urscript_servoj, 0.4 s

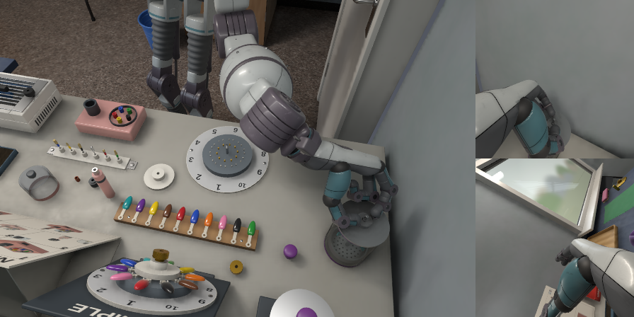R joints 14 19 -20 127 -13 -41 127, 657 -81 360, 69 73 5, 73 -68 -13, 119, tips 21 -14 152, 30 130 154, 6 130 155. L joints 26 17 38 87 136 80 -64, 496 857 134, 40 58 -71, 82 -57 0, 12, tips 25 -34 133, 26 -78 136, 9 -56 79. Torso joints 554. Base. Camera 833 797 670, -50 -31 -81, -53 85 0
servoj([0.2494, 0.3359, -0.3431, 2.2229, -0.2232, -0.7070, 2.2206]) # right
rq_move(0) # right
set_thumb([0.021, -0.014, 0.152]) # right
set_index([0.030, 0.130, 0.154]) # right
set_middle([0.006, 0.130, 0.155]) # right
servoj([0.4561, 0.3010, 0.6639, 1.5150, 2.3715, 1.4003, -1.1111]) # left
rq_move(229) # left
set_thumb([0.025, -0.034, 0.133]) # left
set_index([0.026, -0.078, 0.136]) # left
set_middle([0.009, -0.056, 0.079]) # left
set_torso([0.554])
set_base([0.000, 0.000, 0.0000])

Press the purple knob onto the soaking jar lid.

servoj([0.4717, 0.3087, 0.6657, 1.5526, 2.3744, 1.4348, -1.1537]) # left
rq_move(209) # left
set_thumb([0.025, -0.028, 0.133]) # left
set_index([0.025, -0.087, 0.135]) # left
set_middle([0.009, -0.054, 0.090]) # left
